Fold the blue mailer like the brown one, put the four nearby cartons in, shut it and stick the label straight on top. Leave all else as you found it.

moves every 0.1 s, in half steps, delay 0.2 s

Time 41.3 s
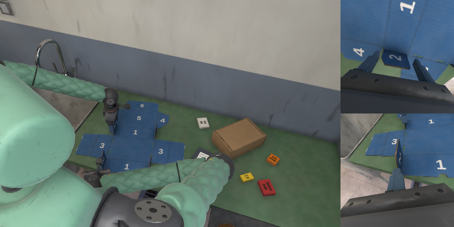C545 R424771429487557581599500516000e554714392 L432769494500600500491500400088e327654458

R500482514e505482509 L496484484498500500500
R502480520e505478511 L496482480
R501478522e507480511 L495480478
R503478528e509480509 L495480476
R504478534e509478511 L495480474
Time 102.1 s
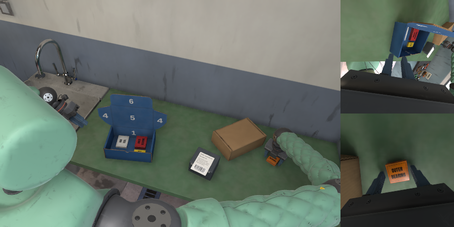C545 R643778449512598512573500432068e619663333 L404738467564576494576435493022e265650413

R498496498500500500497
hold
R496496499500500500497
hold
R498496498500500500497
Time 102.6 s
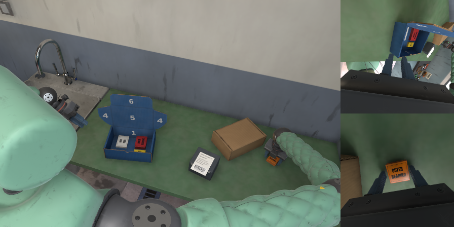C545 R643778450512599512573500432062e619663333 L404738467564576494576435493022e265650413

hold
R498498498500500500497
hold
R498496498500500500497
hold
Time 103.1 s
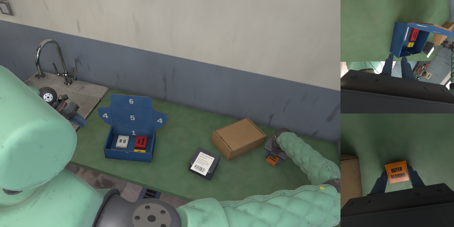C545 R643778449512599512573500432053e619663333 L404738467564576494576435493022e265650413

R498496498500500500497
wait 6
R498496498
hold
hold
R498448498
R496400499
R492376497e513452472
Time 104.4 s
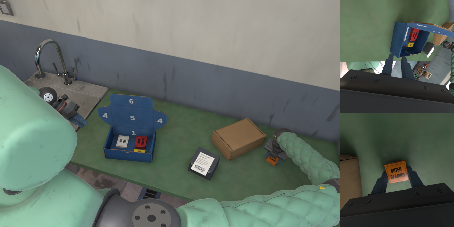C545 R643778449512599512573500432050e619663333 L404738467564576494576435493022e265650413

R476386499e510456481
R432420502500494498500e506472485
R384464506500488500500e502492498
R360488509500486500500e497500512
R356494508500486500500e496502517
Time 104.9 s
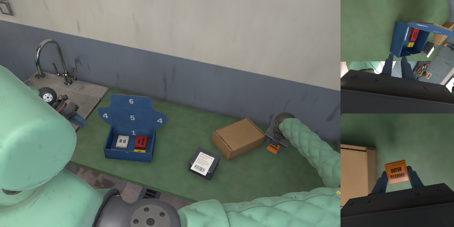C545 R633753450512598513575499434050e622653326 L403738467564576494576435493022e265650413

R356500506500486500500e495504523
R356498506500486500500e492504533
R354496506500486500500e489508542
R356496506500486502500e488506546
R358498507500488502500
